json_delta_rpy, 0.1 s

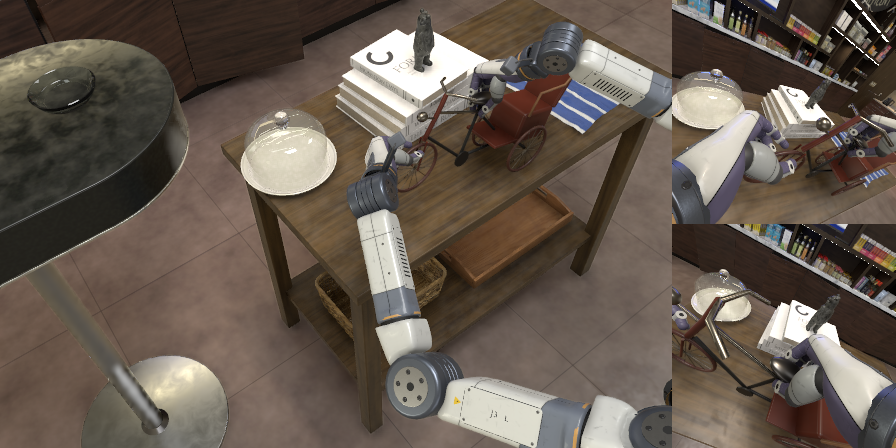R 749 -124 205, 6 25 -97, 100 -2 6, 1, tips 17 35 124, 24 52 125, 4 49 122, -12 48 122, -28 50 110. L 745 61 201, 1 -89 -45, -100 -1 0, 9, tips 15 -30 124, 15 -64 125, 6 -44 75, -10 -40 66, -21 -39 59. Base. Camera 68 659 1064, 55 -33 -77, -58 -81 -7

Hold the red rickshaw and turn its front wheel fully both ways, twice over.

{"right": {"grip": 0.00, "thumb": {"thumb_x": 0.3, "thumb_y": 0.3, "thumb_z": 0.9}, "middle": {"middle_x": -0.2, "middle_y": -1.2, "middle_z": -1.1}}}
